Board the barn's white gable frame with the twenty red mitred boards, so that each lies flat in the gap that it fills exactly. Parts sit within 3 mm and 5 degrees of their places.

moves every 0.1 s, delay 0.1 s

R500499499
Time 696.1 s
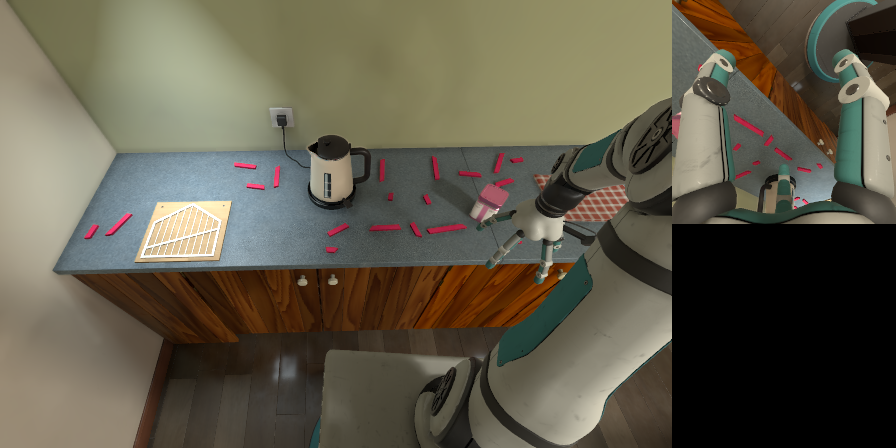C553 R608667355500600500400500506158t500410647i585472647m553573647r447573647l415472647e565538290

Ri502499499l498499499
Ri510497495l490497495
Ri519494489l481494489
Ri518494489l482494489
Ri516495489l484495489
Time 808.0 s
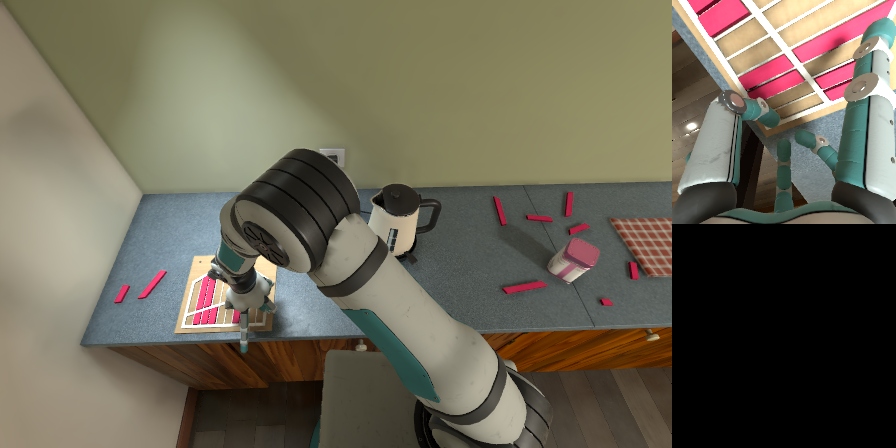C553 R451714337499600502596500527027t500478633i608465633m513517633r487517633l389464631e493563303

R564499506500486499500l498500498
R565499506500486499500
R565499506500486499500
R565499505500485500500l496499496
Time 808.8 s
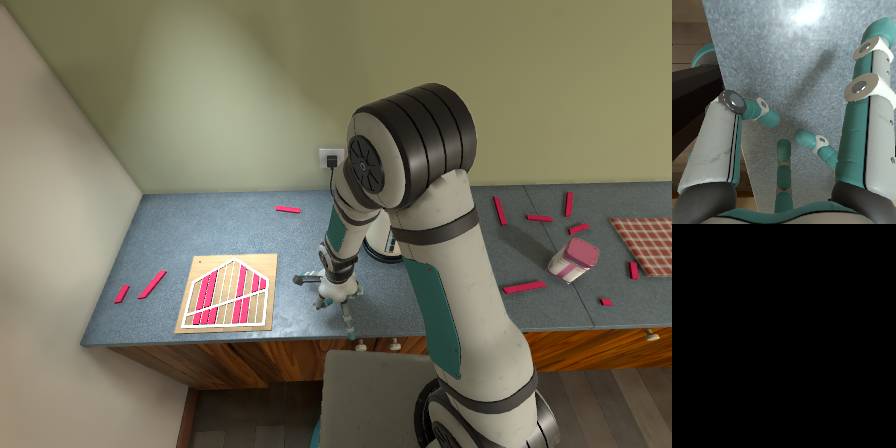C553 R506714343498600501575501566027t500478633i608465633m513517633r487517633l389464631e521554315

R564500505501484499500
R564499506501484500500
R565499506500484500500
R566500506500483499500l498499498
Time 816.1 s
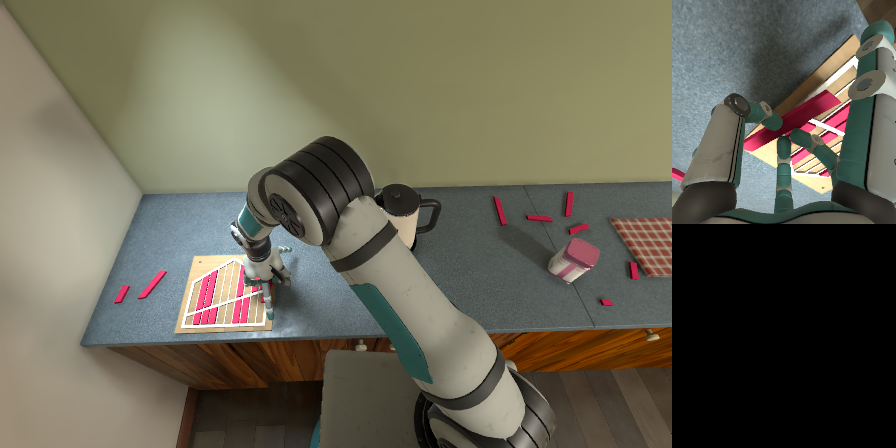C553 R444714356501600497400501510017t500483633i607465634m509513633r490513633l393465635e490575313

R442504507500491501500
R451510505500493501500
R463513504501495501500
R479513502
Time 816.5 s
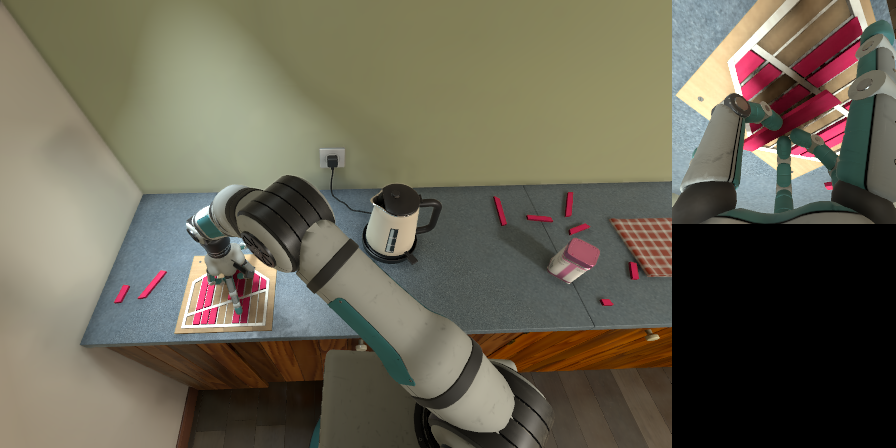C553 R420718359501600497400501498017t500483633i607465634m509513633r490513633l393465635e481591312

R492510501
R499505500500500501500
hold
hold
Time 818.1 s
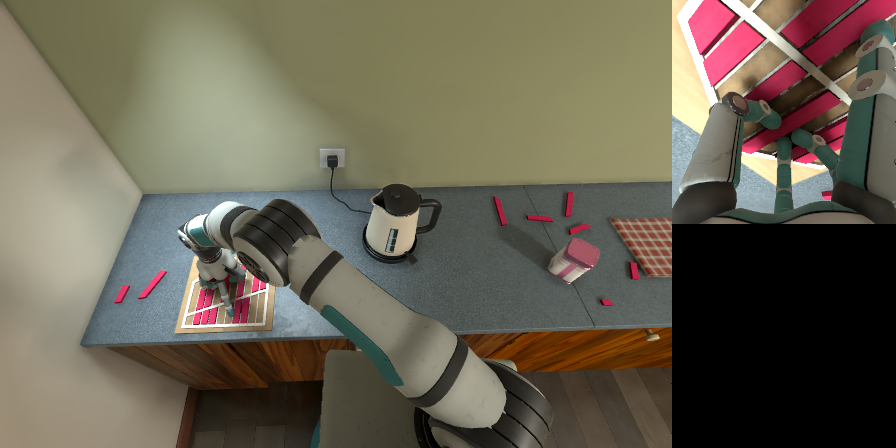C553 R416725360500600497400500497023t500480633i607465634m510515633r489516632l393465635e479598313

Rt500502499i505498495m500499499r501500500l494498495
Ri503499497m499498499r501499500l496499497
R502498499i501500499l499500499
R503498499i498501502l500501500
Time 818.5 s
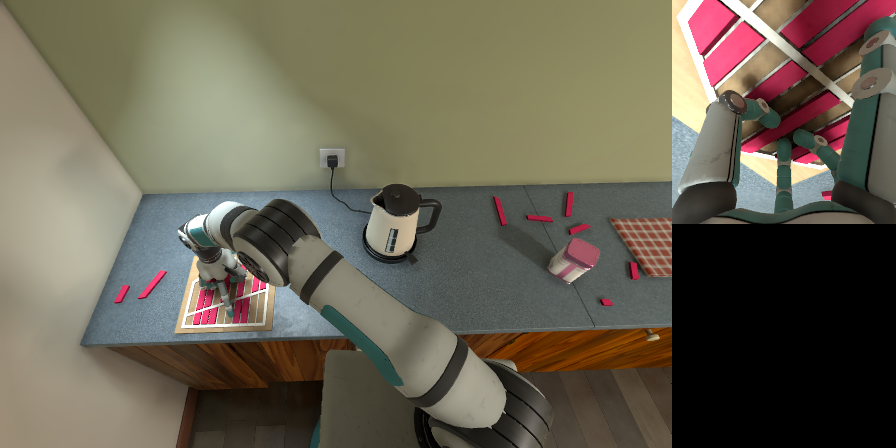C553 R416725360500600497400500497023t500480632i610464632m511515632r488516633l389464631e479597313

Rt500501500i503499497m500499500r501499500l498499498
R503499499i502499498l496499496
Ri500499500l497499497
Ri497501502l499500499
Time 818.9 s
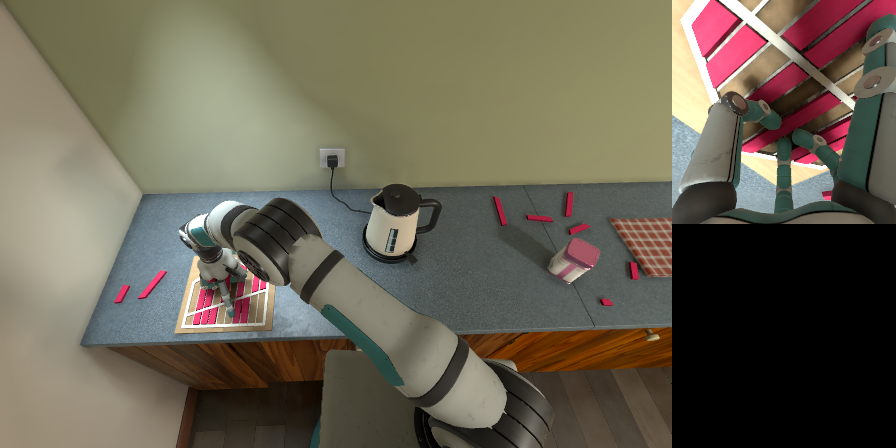C553 R416724360500600497400500497021t500481632i611464630m511515632r489515633l391465633e480597313

hold
R501499499t500499500i500501500m501500500r499500500
R500499499t500498500i504499497m502501500r499501500
Rt500497500m502502500r498502500l494498494
Ri503499498
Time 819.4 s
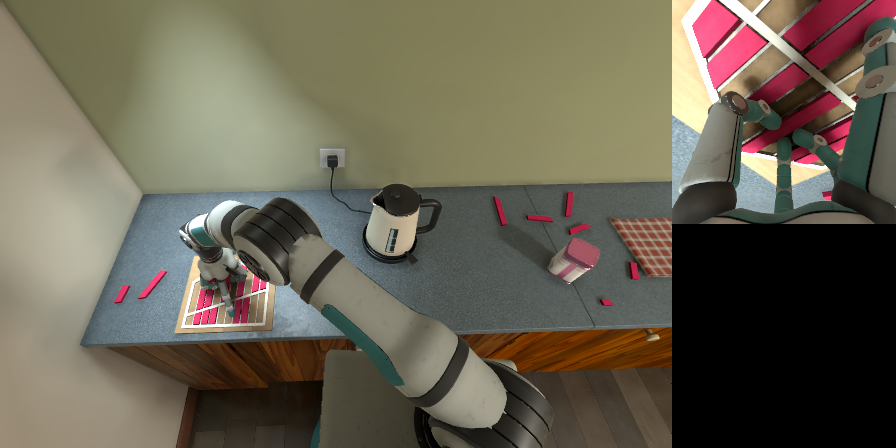C553 R416724360500600497400500497023t500480632i611464631m512516632r489516633l392465634e479597313

Rl495498495
Rl498499498
R501496498l498499498
R501491498
R504483499l496499496
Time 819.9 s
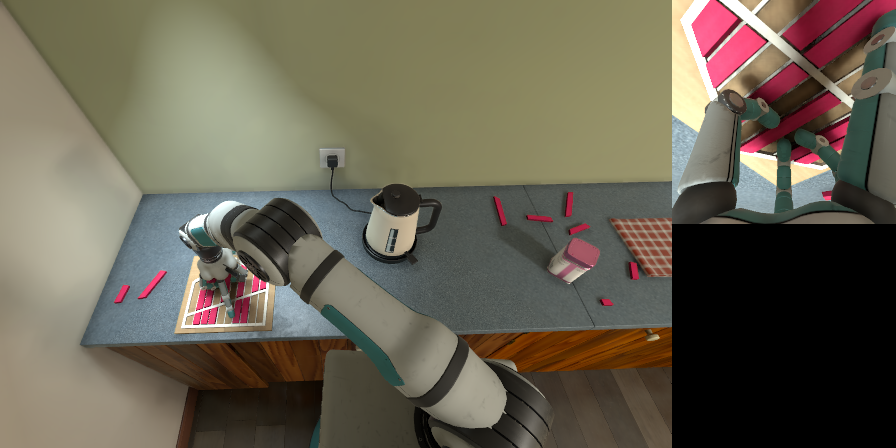C553 R416724360500600497400500497027t500478632i613464629m513517633r487517633l391465633e480596313

R509472499
R518464497500503500500
R531459495500510500500l498499498
R544460494500517500500
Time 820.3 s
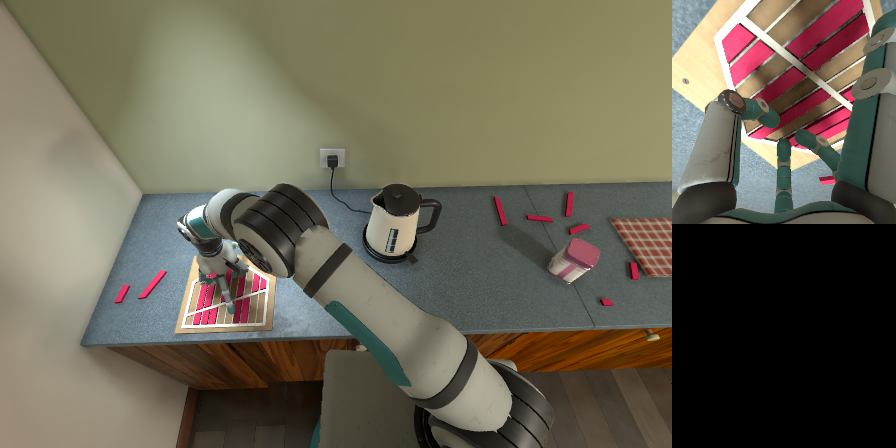C553 R422712359500600498400500500027t500478632i613464629m513517633r487517633l391465633e486581311

R554465494500521500500
R559473493500522500500l496499496
R561480493500524499500
R563484492499526499500
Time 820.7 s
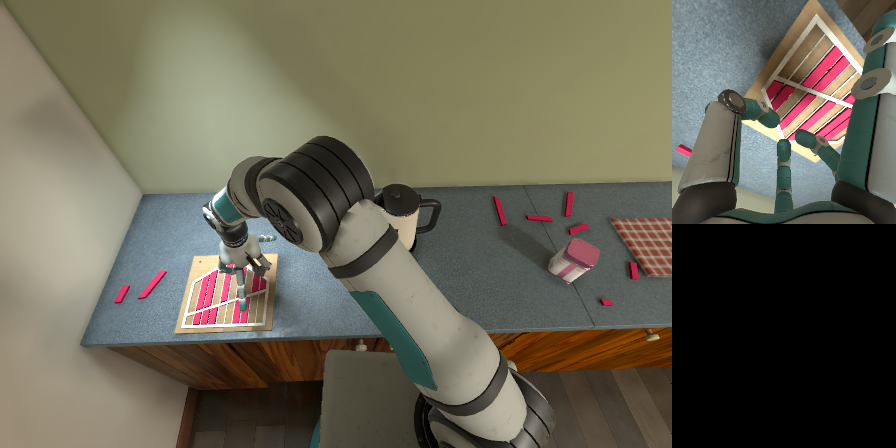C553 R444698357498600498405499531027t500478632i613464629m513517633r487517633l391465633e500561308

R564488492499527499500
R564490492500527499500
R564493492500528499500
R565494492500530500500
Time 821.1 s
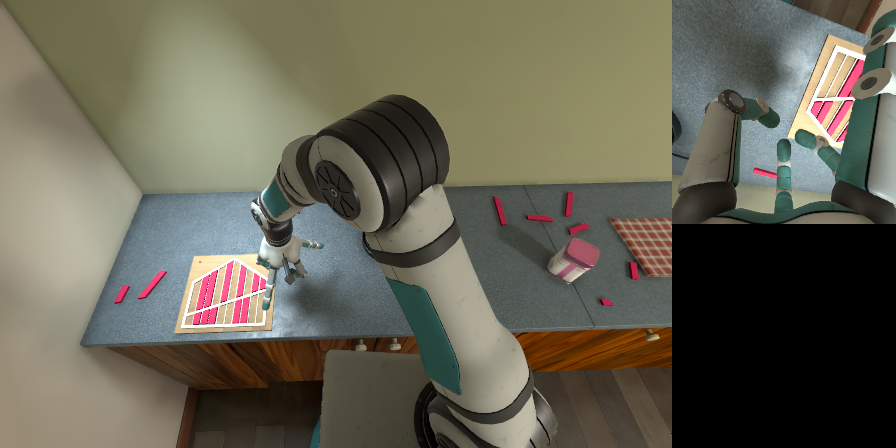C553 R472693354498600498425500566027t500478632i613464629m513517633r487517633l391465633e514550305

R565496493500531500500
R565497493500531499500
R565498492500532499500
R564499493500533499500
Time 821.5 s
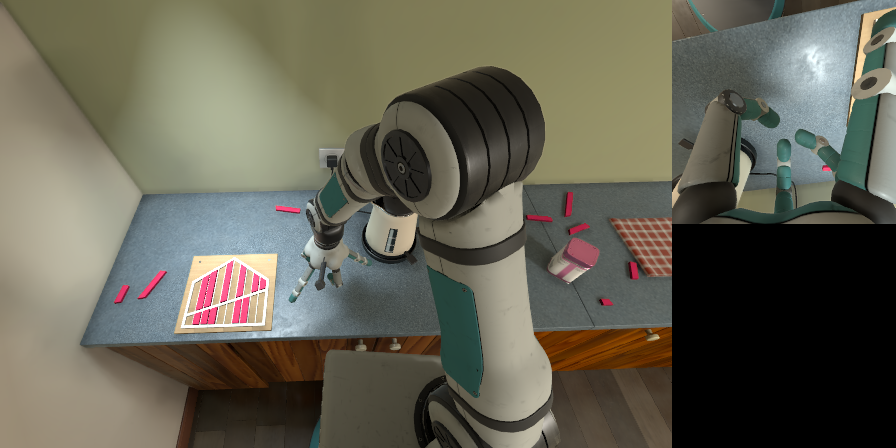C553 R499692351497600499464500593027t500478632i613464629m513517633r487517633l391465633e528543302

R564499493500534499500
R565499493500534499500
R565500494500534499500
R565500494499535499500
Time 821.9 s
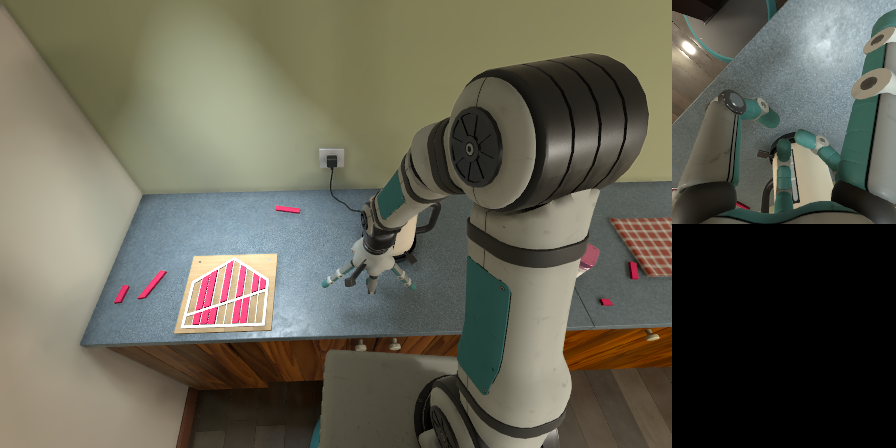C553 R527692348497600500514500599027t500478632i613464629m513517633r487517633l391465633e540540300

R565499494500535499500
R565499495500535499500
R565500495499535499500
R566500495499536498500
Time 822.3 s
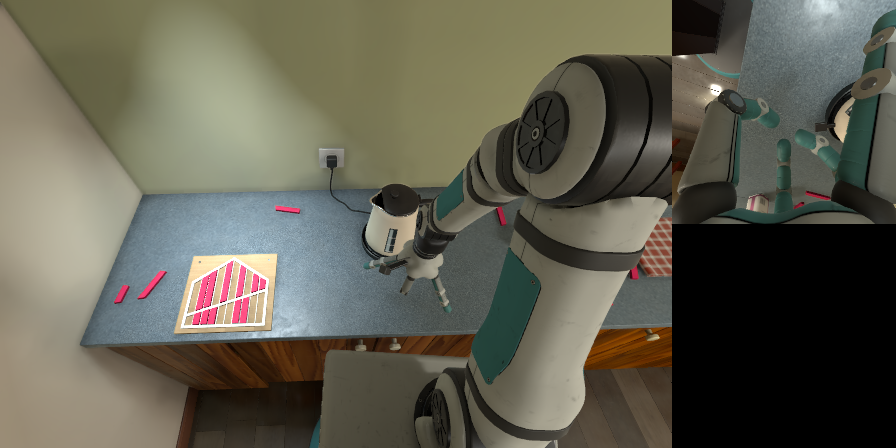C553 R554692346498600501562501578027t500478632i613464629m513517633r487517633l391465633e552539299

R566499496500536498500
R566499497500535499500
R566500497500535499500
R566500497499535499500
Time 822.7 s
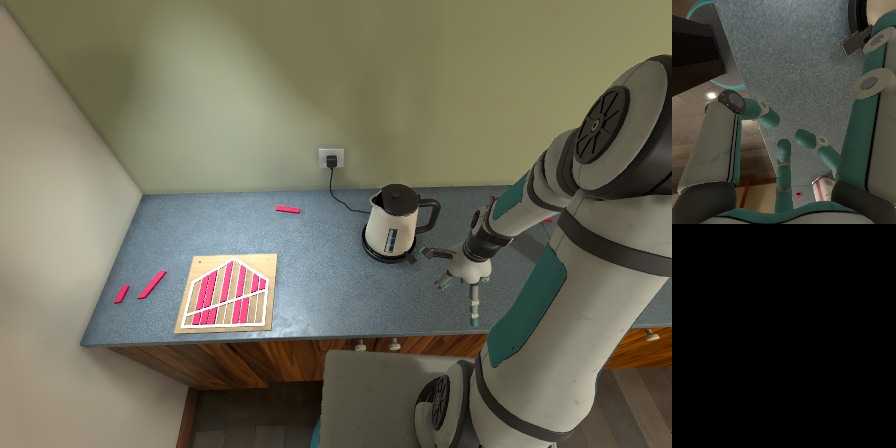C553 R582692344498600501594501535027t500478632i613464629m513517633r487517633l391465633e565541298

R566499498499534499500
R566499498499534499500
R566500499500533499500
R565500499500533499500
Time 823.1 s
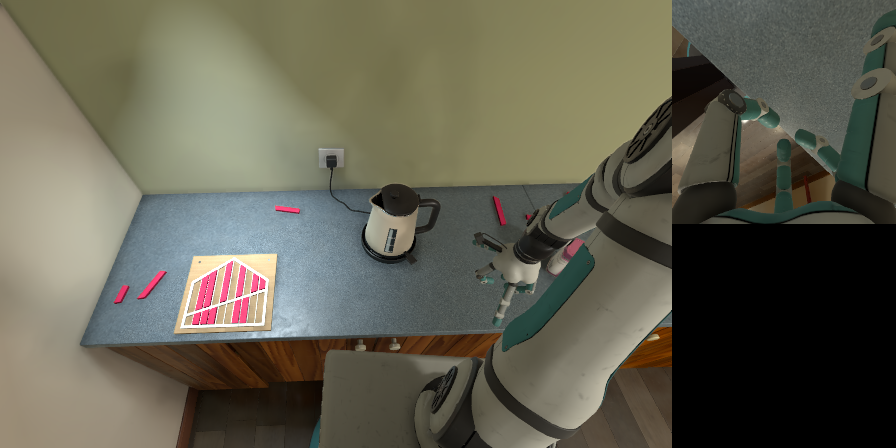C553 R610692343499600500599501484027t500478632i613464629m513517633r487517633l391465633e578545298

R565499499499532499500
R565499499499531499500
R565499500500531499500
R564500500500530499500
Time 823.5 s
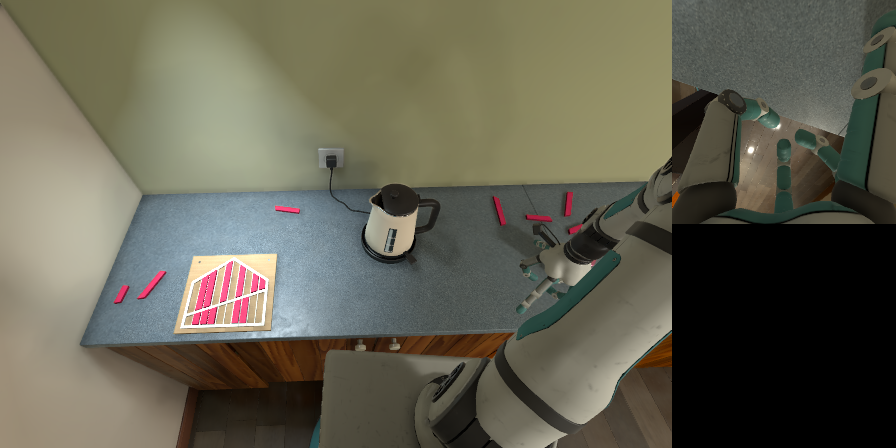C553 R638692343499600500580501440027t500478632i613464629m513517633r487517633l391465633e591553299

R564500500500528499500
R564502500500527499500
R563505501500527499500
R561510502500526499500
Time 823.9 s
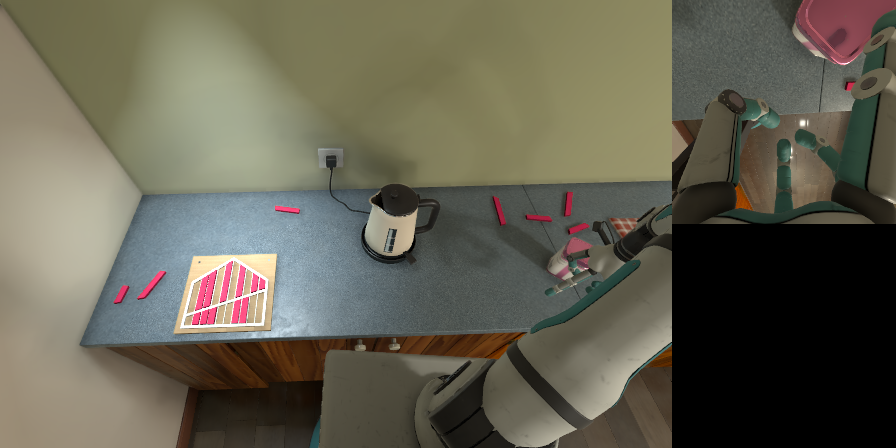C553 R666693343499600500547500412027t500478632i613464629m513517633r487517633l391465633e605566300

R559517502500524499500
R554527502500522499500
R544538502500520499500
R530545502500516499500
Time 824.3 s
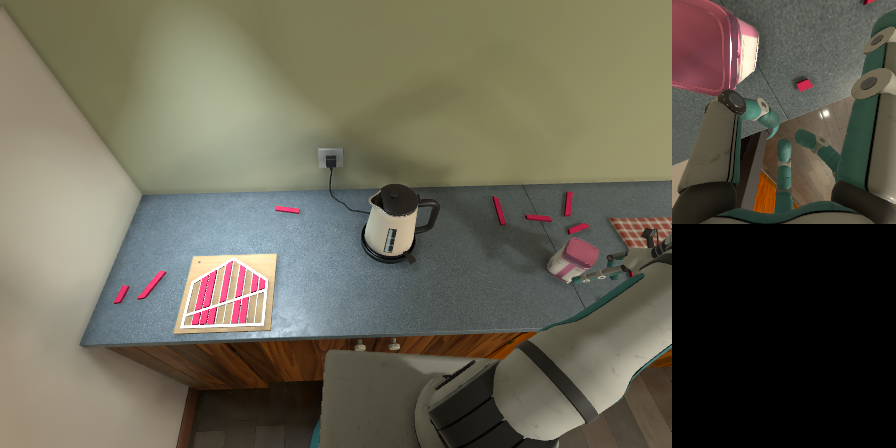C553 R691703344499600500513500401027t500478632i613464629m513517633r487517633l391465633e618589302

R514544501501510499500
R503536500501504499500
R499524500
R499513500
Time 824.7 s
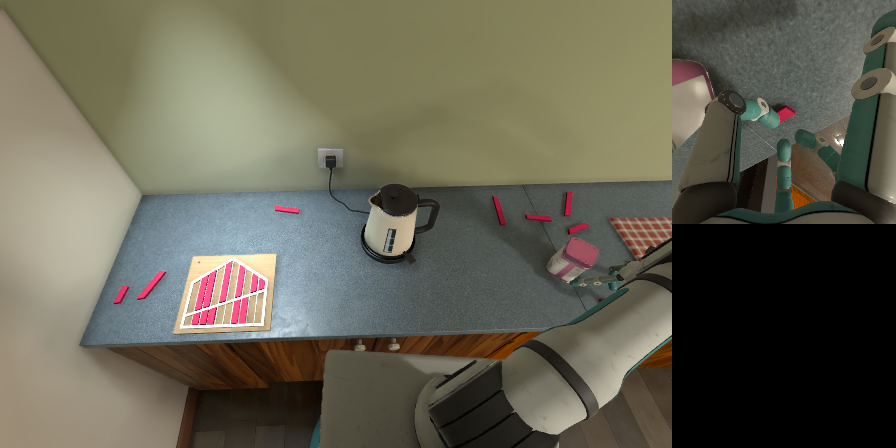C553 R697721344499600500500500400027t500478632i613464629m513517633r487517633l391465633e622604303

R499505500
hold
hold
hold
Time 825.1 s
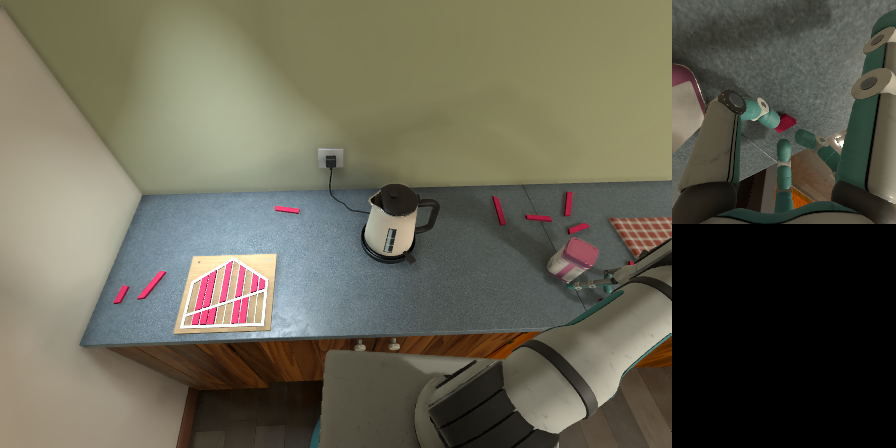C553 R697723345500600500500500400027t500478632i613464629m513517633r487517633l391465633e622605303

hold
R498499499
R496499499
hold
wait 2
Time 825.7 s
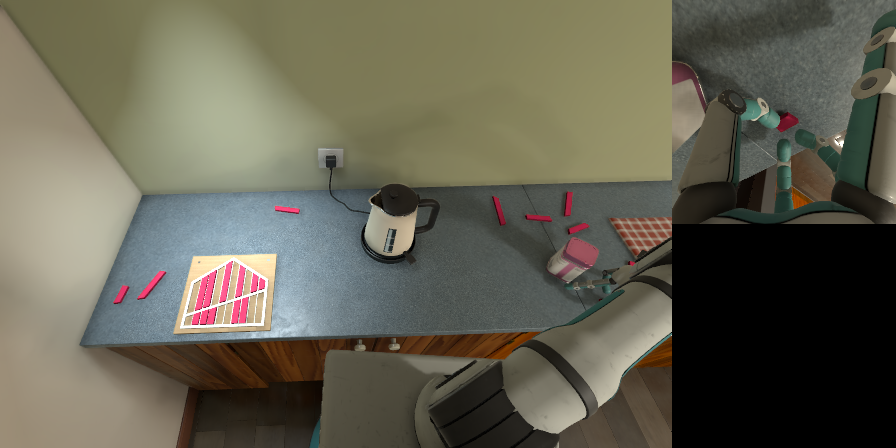C553 R697723345500600500500500400027t500478632i613464629m513517633r487517633l391465633e622604303

R499498498
R499499497500501500500
R499502496
R499506496
R499507497
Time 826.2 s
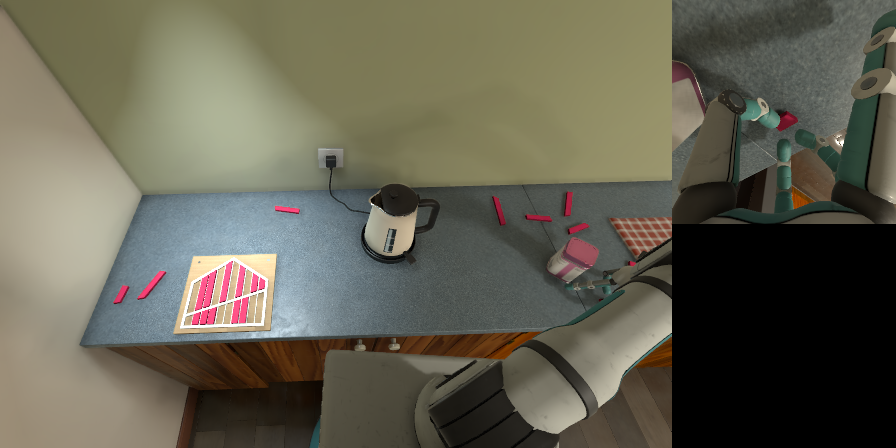C553 R697724344499600500499500400027t500478632i613464629m513517633r487517633l391465633e622605303

R499505499
R499503499
Rt500501501m499499500r501499500
R499500499t500504501m497496500r503496500
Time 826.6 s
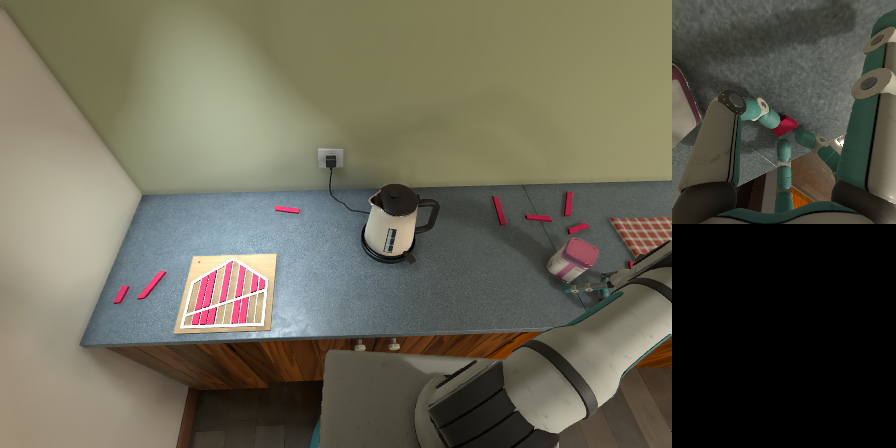C553 R697727343499600500499500400027t500478632i613464629m513517633r487517633l391465633e623606303

Rt500505500
Rt500505500m497496500r503496500
Rt500505500m497496500r503496500
Rt500499500m500499500r502498500
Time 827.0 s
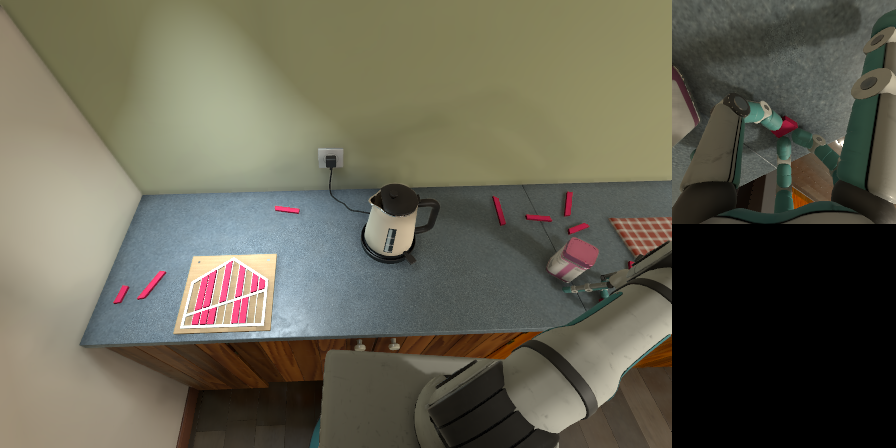C553 R697727343500600500499500400018t500483633i613464629m510514633r490514633l391465633e623607303

R499499499t500501498i499500501m500499498r501499498l497499497
R499498499t500501498i498500502r500499498l498499498
R499492499t500503499m499498499r500498499l499499499
R499482499i498501502
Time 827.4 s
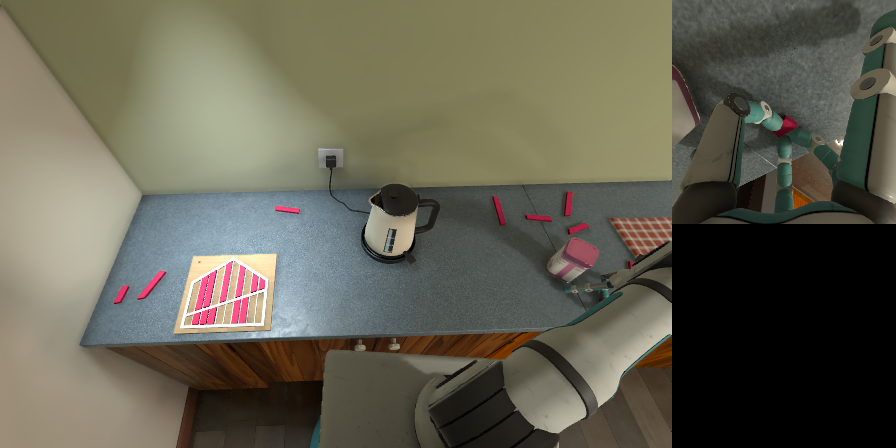C553 R697726343499600500499500400017t500483632i612464630m510513632r491513632l391465633e622606303

R497467499500499499500
R492454499500498499500
R480447498500496500500
R466449497500495501500i499500501
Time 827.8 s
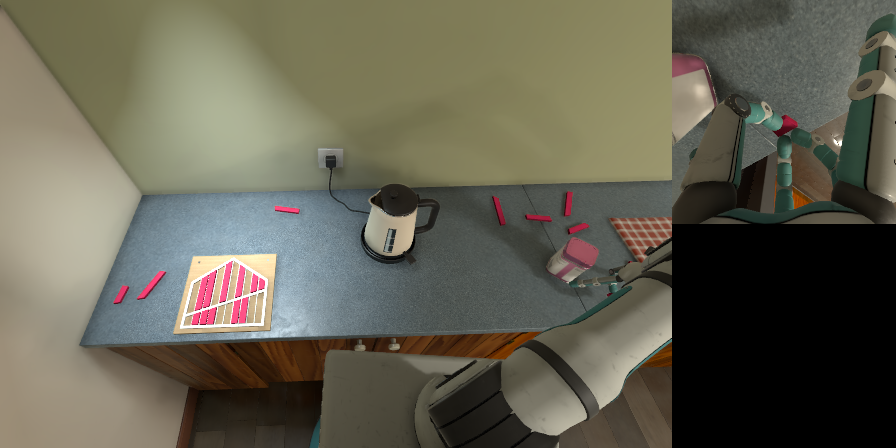C553 R694711343501600500502500400016t500483633i610465632m509513633r491513633l391464632e618589302

R454457497500493501500
R445467496500493500500
R439476496500492500500m500498499l500501500
R436483496499492501500
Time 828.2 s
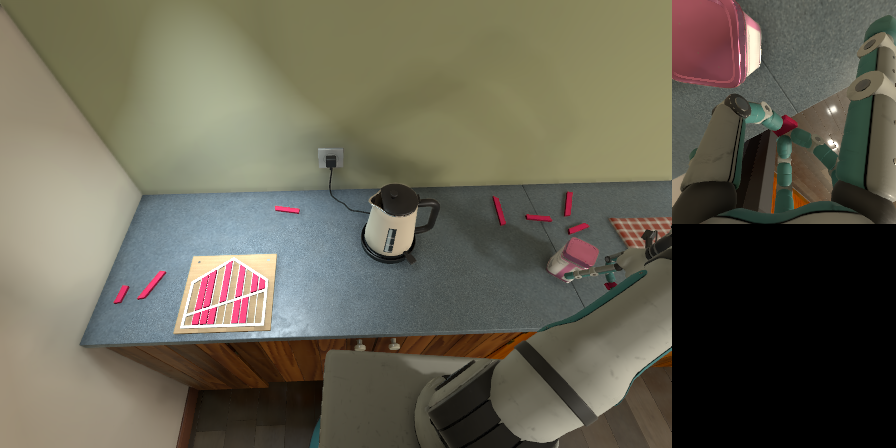C553 R674694342501600501512500401016t500483633i609465632m509513633r491513633l391464632e604565299

R435490496499492501500
R435494495500491501500
R435497495500491501500
R435498495500491501500
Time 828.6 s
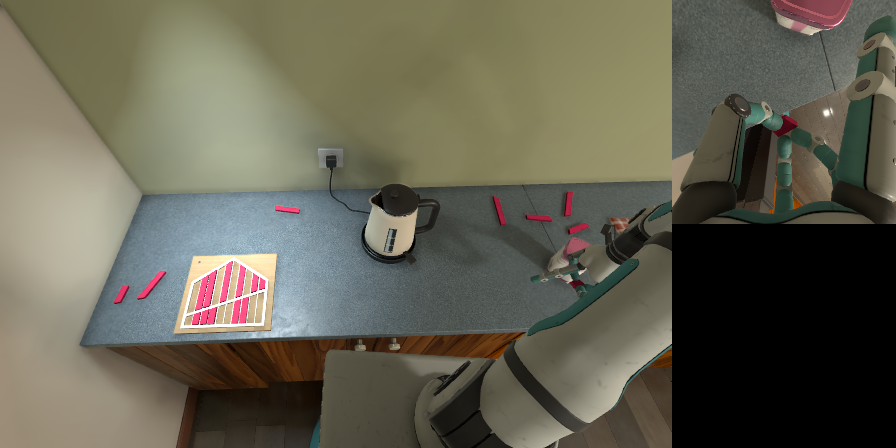C553 R647691341501600500525500403016t500483633i609465633m509513633r491513633l394466635e590552297

R435499496500490501500
R435499496500490501500
R436499496500490501500
R436499496500490501500
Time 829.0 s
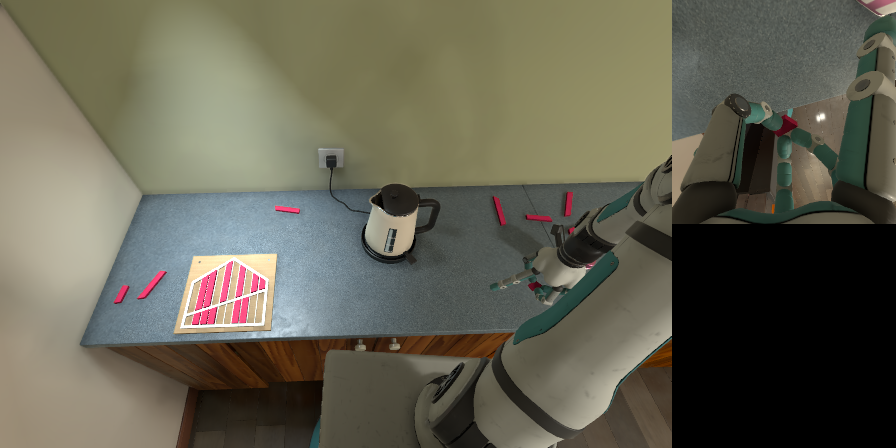C553 R619690339500600500539500408016t500483633i609465633m509513633r491513633l394466635e577544296

R436500496500489501500
R435500496500489500500
R436499496500489500500
R436499496500489501500
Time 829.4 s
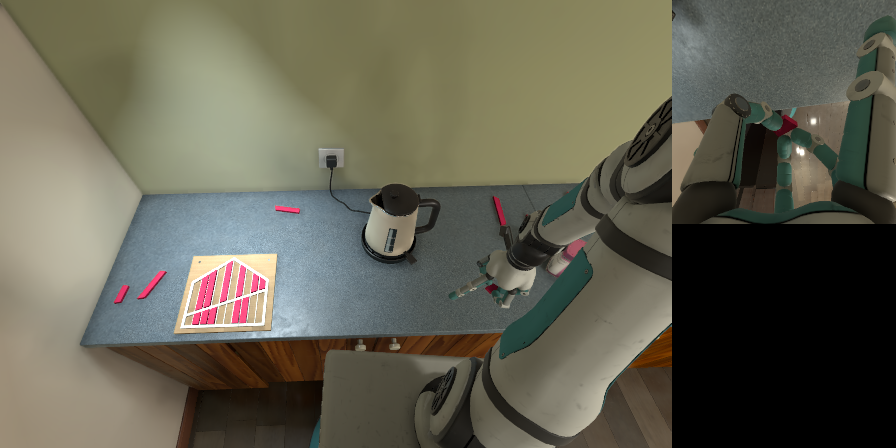C553 R591690338501600500553499415016t500483633i609465633m509513633r491513633l394466635e563539294

R436500496500489502500
R436500496500489501500
R436499497500489501500
R436499497500489501500
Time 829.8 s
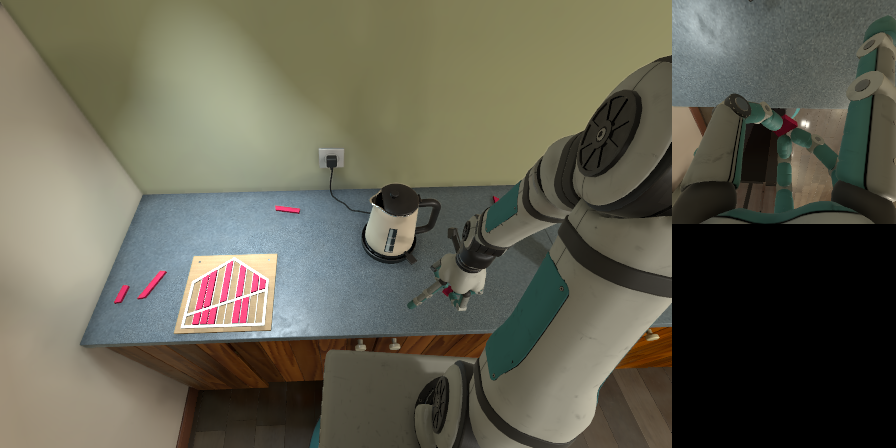C553 R563690336501600500567499425016t500483633i609465633m509513633r491513633l394466635e552536292

R436499497500489501500
R436500497500489502500
R436500498500489502500
R436499498500489501500
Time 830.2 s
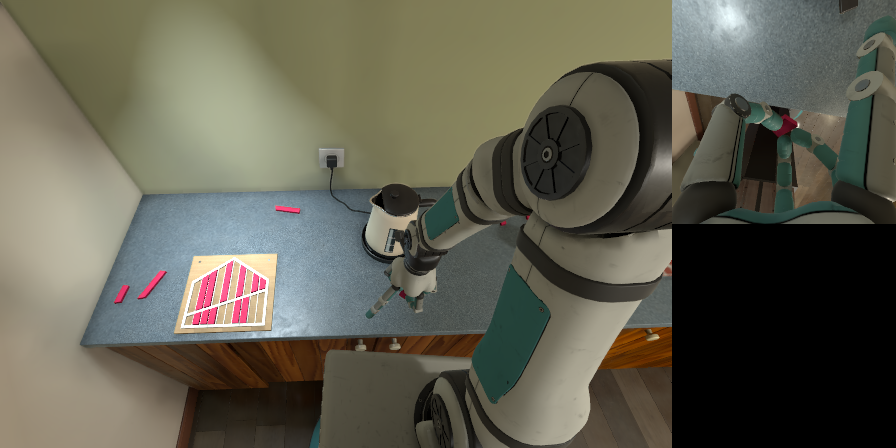C553 R536690335501600500578499437016t500483633i609465633m509513633r491513633l394466635e541536291

R435499498500489501500
R435499498500489502500
R436500497500489502500
R436499498500489501500
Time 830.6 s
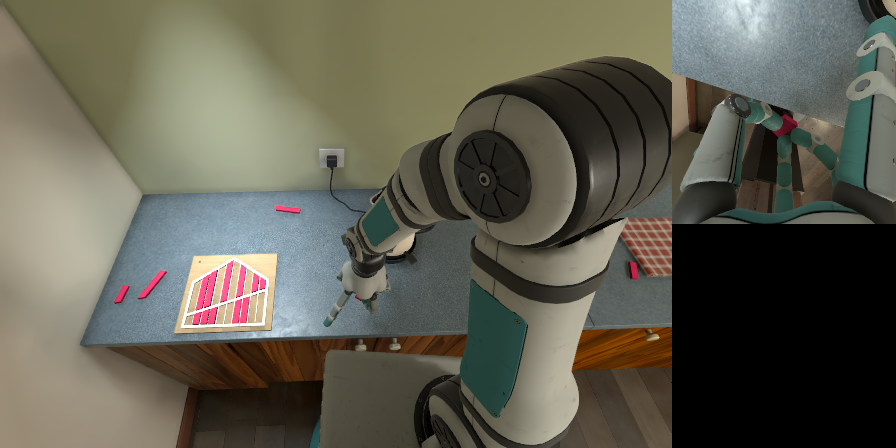C553 R508690334501600500587499452016t500483633i609465633m509513633r491513633l394466635e529538292

R435499498500489501500
R435499498500490501500
R435500498499490501500
R435500498499490502500
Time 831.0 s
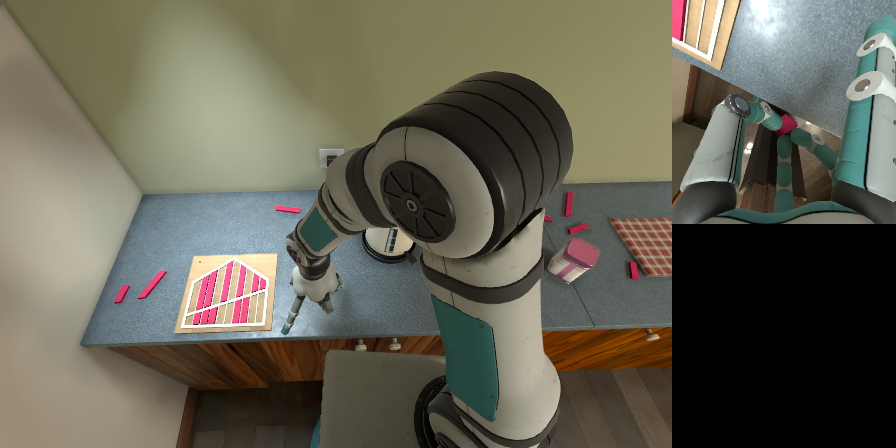C553 R480690333501600500594499466016t500483633i609465633m509513633r491513633l394466635e516543293

R435501498500490502500
R435502498500491501500
R436504498500491501500
R436506498500491501500
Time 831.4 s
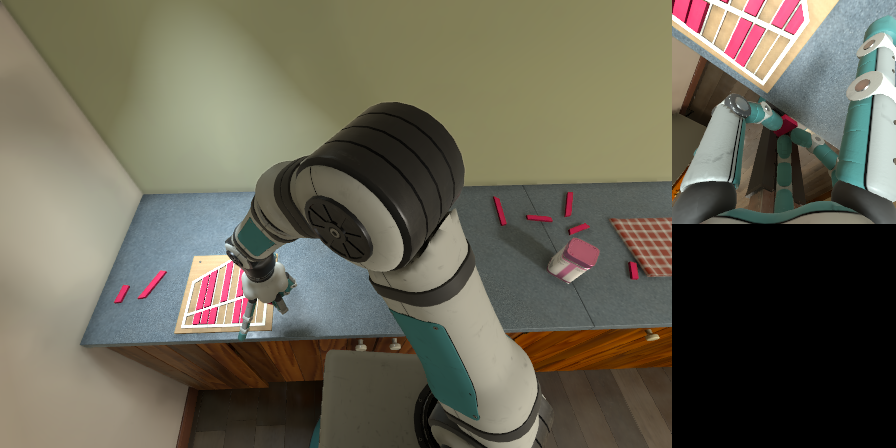C553 R452691332501600500598499480016t500483633i609465633m509513633r491513633l394466635e502551294

R437508498500492501500
R438510498500492501500
R439514497500492501500
R440519497500493501500
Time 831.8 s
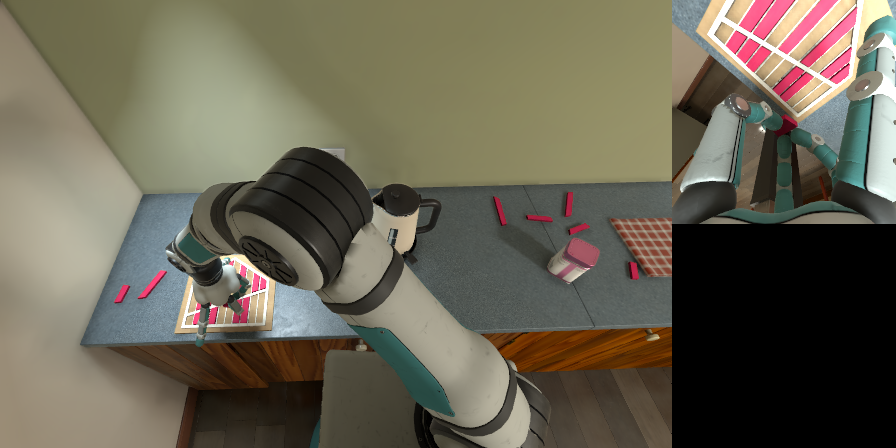C553 R424696331501600500600499493016t500483633i609465633m509513633r491513633l394466635e487564295

R444527498500493501500
R450533498500494501500
R462539498500496501500
R474541499
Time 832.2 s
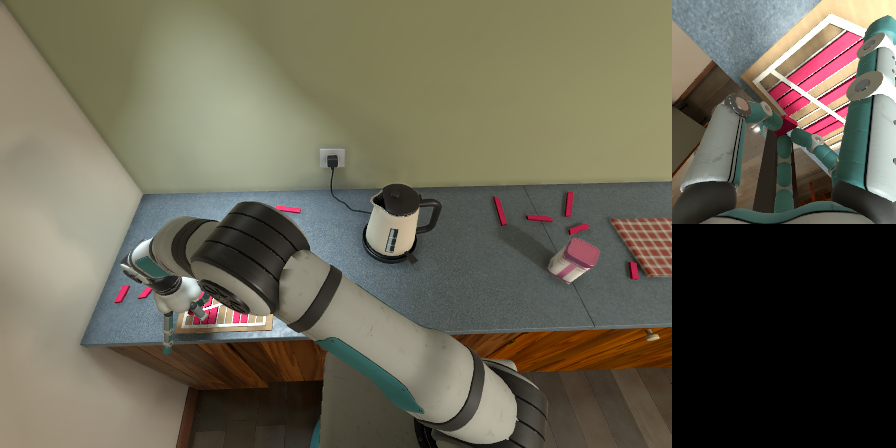C553 R401708330501600500600499502016t500483633i609465633m509513633r491513633l394466635e473586296

R487533500
R496521500
R501509500
hold
